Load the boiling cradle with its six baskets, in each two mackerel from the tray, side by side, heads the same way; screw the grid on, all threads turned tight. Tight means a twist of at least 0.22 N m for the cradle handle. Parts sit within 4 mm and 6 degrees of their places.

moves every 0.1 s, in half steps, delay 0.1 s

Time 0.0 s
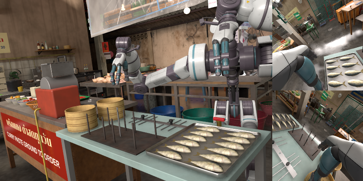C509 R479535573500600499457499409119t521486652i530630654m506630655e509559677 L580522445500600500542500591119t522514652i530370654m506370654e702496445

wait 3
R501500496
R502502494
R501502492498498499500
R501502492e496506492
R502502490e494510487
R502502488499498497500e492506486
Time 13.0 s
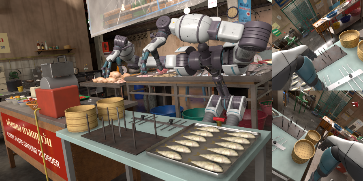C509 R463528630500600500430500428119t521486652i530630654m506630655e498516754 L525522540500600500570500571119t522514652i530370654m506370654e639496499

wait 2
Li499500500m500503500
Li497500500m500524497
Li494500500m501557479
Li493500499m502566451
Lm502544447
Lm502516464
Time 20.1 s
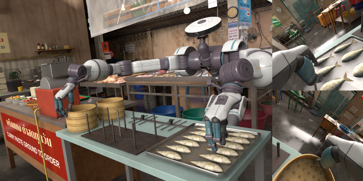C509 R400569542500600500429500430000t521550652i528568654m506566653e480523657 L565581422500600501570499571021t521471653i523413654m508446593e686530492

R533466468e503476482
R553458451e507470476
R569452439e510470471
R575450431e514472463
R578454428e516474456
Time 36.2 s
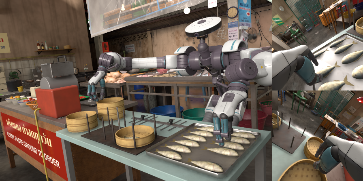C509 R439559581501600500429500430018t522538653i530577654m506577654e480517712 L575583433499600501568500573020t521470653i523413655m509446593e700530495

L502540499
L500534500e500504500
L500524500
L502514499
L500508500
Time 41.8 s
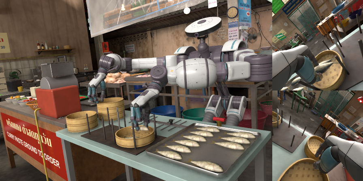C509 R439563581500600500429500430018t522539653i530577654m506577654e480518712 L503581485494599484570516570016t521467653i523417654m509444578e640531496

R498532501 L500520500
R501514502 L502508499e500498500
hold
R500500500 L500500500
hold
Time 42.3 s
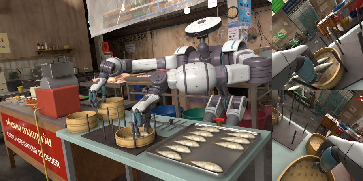C509 R439570581500600500429500430018t522538653i530577654m506577654e480521713 L503586485494599484569516571016t521467653i523417654m509444578e640533496

hold
hold
hold
Rt499502500i500498500m500496500 L500500500t501494499i501505499
Rt499504500i500496500m500495500 Lt500499500i500501500
Rm500495500 Lt500501500i500499500
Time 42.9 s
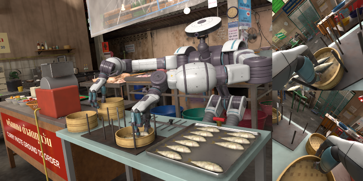C509 R439570581500600500429500430017t522539653i530576654m506576655e480521712 L503586485494599484569516570016t521467653i523417654m509444578e640533496

Rt500503500i500496500m500495500
Rt500503500i500496500m500495500 Lt500501500i500499500
Rt500503501i500496501m500495500 Lt500503500m500501504
Rt500503501i500496501m500495500 Lm500502508
Rt500504500i500495500 Li500499500m500501510
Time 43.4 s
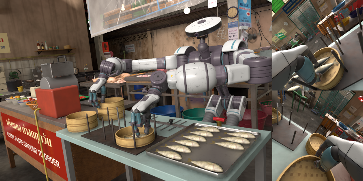C509 R439570581500600500429500430005t521544653i530571654m506569655e480521712 L503586485494599484569516570018t521469653i523415654m509445578e640533496

Rt500502499m500499499 Lm500500508
Rt501514495i500491496m501495497 Lm500500503
Rt503527489i499483492m501491495 Lm500500503
Rt505536483i499478488m501488493 Lm500500503
Rt504530488i499482492m500490495
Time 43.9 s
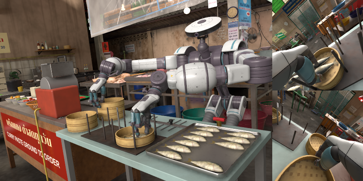C509 R439570581500600500429500430000t521547653i530565654m506565654e480521712 L503586485494599484569516570020t521471653i523414655m509446590e640533496

Rt503524490i500485493m500492496 Lm500499502
R500494500 L500492500
R500482497 L500480500
R502466483e496486483 L500460500
R503456459e493476459 L503442500502500499500
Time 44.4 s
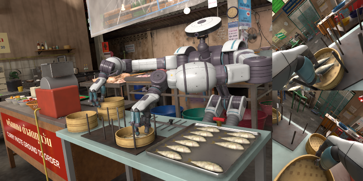C509 R439569581500600500429500430000t521548652i530566654m505565654e480520712 L503585485494599484569516571021t521471653i523414655m509446593e640532496

R504454429 L505422496504500499500
R502458405 L510404487506500498500
R505472392t503526490i499483493m501491496 L522410474507500496500e521454493
R504476385t503524490i499484493m501492496e494484391 L537424457507500499500e534460491
R505480387t503527489i499482492m501491496e500482389 L555458442507500499500e554480487
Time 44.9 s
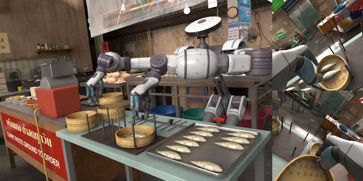C509 R439558563501600500429501430000t521548652i530566654m505565654e477516694 L505565482496599487569512571021t521471653i523414655m509446593e641523496

R506480384t504531486i498480490m501489494e504484388 L568494429509500498500e567502487
R507490386t504534484i497477489m501488494e512490389 L576530422509500498500e571516486
R504494382i494479489 L575548421509500498500e571522488
R503496384i493480490 L571558423507502496500
R504498385t505534484 L568560426507502496500
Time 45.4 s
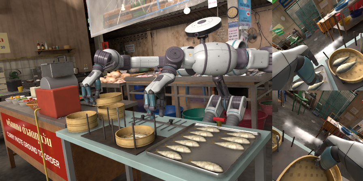C509 R441555533501600501429501430000t521548652i533565654m504565654e479512665 L521565465497600494570507572021t521471653i523414655m509446593e657523492

R505500392 L563558432507500499500
R504504404e535498401 L557554440507500499500e543520499
R502506426e531498421 L544544453506500498500
R501504450e523496453 L527528473
R498506476e512504477 L514520489
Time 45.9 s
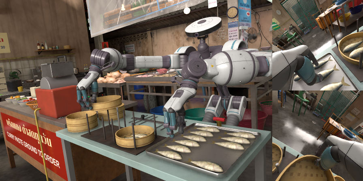C509 R442555508501600501429501430000t521548652i532565654m504565654e487512638 L536579449499600500570501571021t521471653i523414655m509446593e669529492

R497502490t505531486 L505510496500500500500
R499502496t504525490i497484493m503490495 L502504499
R500500497498500501500t504524491m503491495
hold
Ri498484493
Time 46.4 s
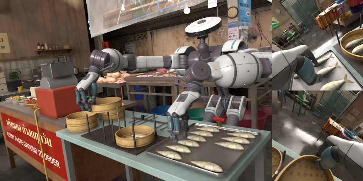C509 R442556504500600500429500430000t521548653i531565654m506565654e489512634 L538582448499600501570500571021t521471653i523414655m509446593e670530492

hold
L500502500
R497504503500500497500 L500508500
R495508504 L498518501
R494514505500500497500 L498530501
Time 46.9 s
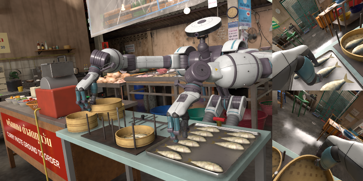C509 R442555504500600500429500430000t521548653i530566654m507565654e489513634 L538582447499600501570500571021t521471653i523414655m509446593e670530492

R495516504 L498540501
R497520503502500499500 L498540501
R500524500 L498532501
R502534499 L500522500
R500548500 L502516499
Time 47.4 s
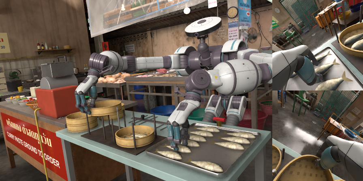C509 R441560505502600500429501430000t521548653i530566654m507565654e488515634 L538590448499600501570500571021t521471653i523414655m509446593e670534492

R500564500t505525490m500492496e497526503 L500510500
R500576500e497530500
R500580500e498534504 Li499499500
R499576498e500534503 Lt501500500
R500562500 Lt501499500
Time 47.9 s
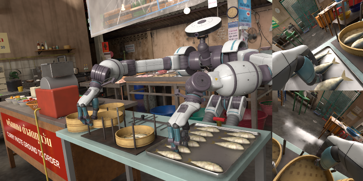C509 R441576505502600501429502430000t521548653i530566654m506565654e488522635 L538592448499600501570500571021t521471653i523414654m509446593e670535492

R500546500
R502526499t505526489i499483492m500491495 Li500499501
R500518500t505525490i499484493m500492496
R499510498
R499506498
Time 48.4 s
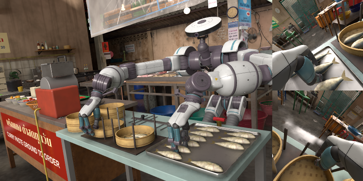C509 R441586505502600500429501430000t521548653i530566654m506565654e488527635 L538592448499600501570500571021t521471653i522414655m509446593e670535492

Li499498500
hold
hold
Rt503513496i499492497m501496498 Lt500497500i500504500
Rt499500500i500499500m500499500 Lt500495500i501505500
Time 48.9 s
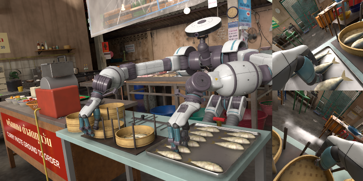C509 R441587505502600500429501430000t521548653i530566654m506565654e488528635 L538592448499600500570501571020t521471653i522414655m509445593e670535492

Rt500499500i500501500m500501500 Lt499500500i501505500
Lt500497499m500500499
Rt500500499i500501499m500501499 Lt501492498i501508498m500500496
Ri500501500m500501500 Lt501487498i501512497
Rt500496500i500505500m500506500 Lt501489498i502512497m500500496
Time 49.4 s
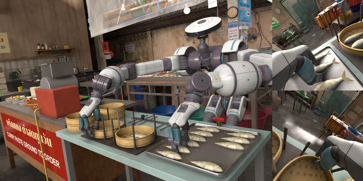C509 R441587505502600500429501430002t521545653i530568654m506567654e488528635 L538592448499600500570501571017t522468653i523416655m509445590e670535492

Rt501491500i500509500m500510500 Lt501489498i502512497m500500496
Rt501493500 Lt501489497i502513497m500500496
Rt500497500 Lm500500496
Rm500502501 Lm500500496
hold
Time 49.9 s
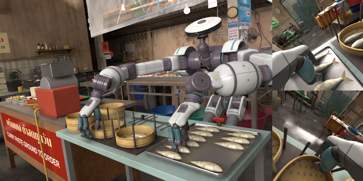C509 R441587505502600500429501430018t521538653i530577654m506577654e488528635 L538592448499600500570501571015t522467653i523417655m509445584e670535492

R500494500 Lt501489498m500500496
R500484500
R497464500i499500500 L501500502
R497446500 L501488502m500499498e499486498
R492426506e497462503 L501470502
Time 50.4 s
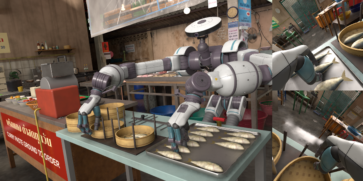C509 R440582505502600500429501430019t521538653i530577654m506577655e488526635 L538592448499600501570500571015t522467653i523417655m509445580e670535492

R486412514e496454508 L497448503
R469404528e494454518 L489430512
R455410542e490460526 L472414523
R438430556500500500500e486472537 L457412536497500500500
R427454565498500501500e483486545 L441416548
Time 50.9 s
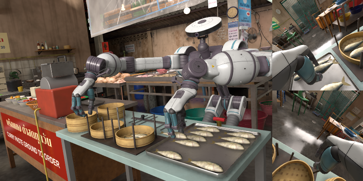C509 R434561512501600500429501430019t521538653i529577654m506577655e486516638 L535576451499600501570500571016t522467653i523418655m509444578e668529492

R419484572e482498544 L432428556
R418506573e484506547 L425436559
R419524572e485514541 L421444562498502501500
R421538570e486522540 L420450563
R427542565e490524534 L420456566497500500500
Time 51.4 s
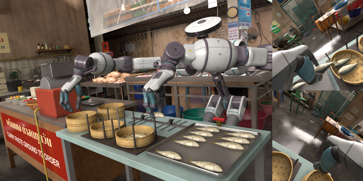C509 R416558528501600500429500430019t521538653i529577654m506577655e482516650 L519560464499600499571502571016t522467653i523418655m509444578e653520493

R435536556500500503500 L418458567
R452530542 L415464570497500500500
R470524527 L417470569e418480529
R485512513 L415474570498500501500e416476533
R494506505 L413476571497500503500e418482536
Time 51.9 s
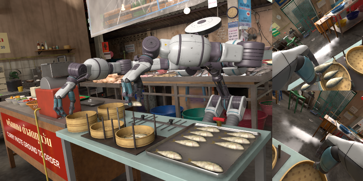C509 R401568541500600500429500430019t521538653i529577654m506577655e480521656 L496550482499600497571503571016t522467653i523418655m509444578e632515499

R500504503 L412486572e412488541
R500504500 L412494572e413488545
L412504570498500501500e416494549
L415518570496500501500e420504550
L421540565e427512550
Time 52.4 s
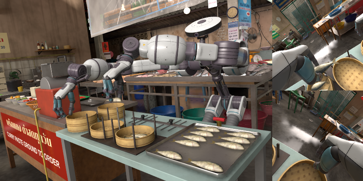C509 R400568542500600500429500430019t521538653i529577654m506577655e480521656 L473548500498600496571504571016t522467653i523418655m509444578e610511510

L430560557
L447580543497502503500
L464600529
L480598514e488548507
L491582505498500501500
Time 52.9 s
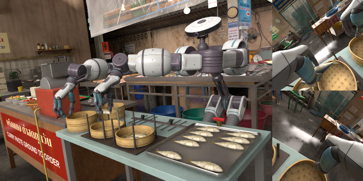C509 R400568542500600500429500430019t521538653i529577654m506577655e480521656 L460564512498600494571506570016t522467653i523418655m509444578e595519520

L498558501
L500532503
L501516502
hold
L502506499
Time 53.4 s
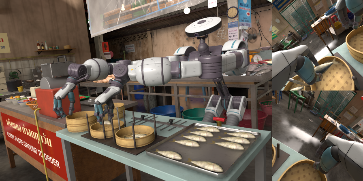C509 R400568542500600500429500430019t521538653i529577654m506577655e480521656 L459577513498600493571506570016t522467653i523418655m509444578e594525520

hold
hold
L500498500
hold
L500500500
L500510500500498500500
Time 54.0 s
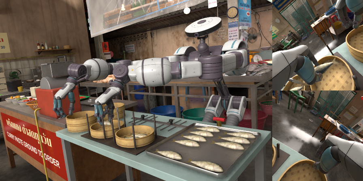C509 R400568542500600500429500430019t521538653i529577654m506577655e480521656 L459578513497600493571506570016t522467653i523418655m509444578e595526520

L499522498
L499538498500496500500
L500544497e501518502
L500538500e501514502
L500522500e503508500
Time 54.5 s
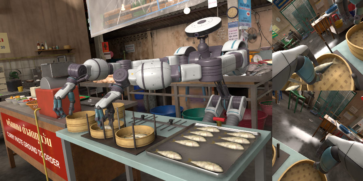C509 R400568542500600500429500430019t521538653i529577654m506577655e480521656 L459583512498600493570506572016t522467653i523418655m509444578e594529521

L500512500
L500506500
hold
hold
hold
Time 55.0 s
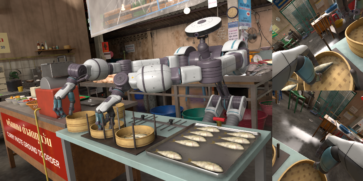C509 R400568541500600500429500430019t521538653i529577654m506577655e480521656 L459588512498600493569506572016t522467653i523418655m509444578e594531521

Lt501494499i501505499
Lt499500500i500501500
L500500500t500501500i500499500
hold
Lt501500500i500499500
Lt500502500i499498500m500501504
Lm500501507
